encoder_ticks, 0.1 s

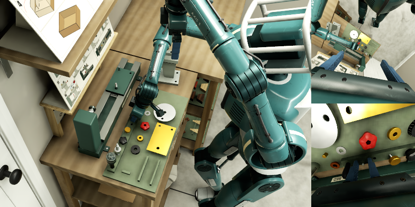R joints 82 33 -107 103 61 -73 99, 470 -135 39, 26 -10 -96, 34 94 0, 27. L joints 153 -5 -111 54 155 -109 58, 350 -48 563, 0 0 -100, 0 100 0, 110. Torso joints 449. Base. Camera 456 743 1324, -5 -59 -80, -100 3 4
2985,2419,827,3224,2746,1219,3177,27,3789,1988,780,2657,3816,803,2708,110,449,0,0,2048

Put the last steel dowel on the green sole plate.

2983,2423,828,3227,2743,1224,3178,0,3789,1988,780,2657,3816,803,2708,110,449,0,0,2048
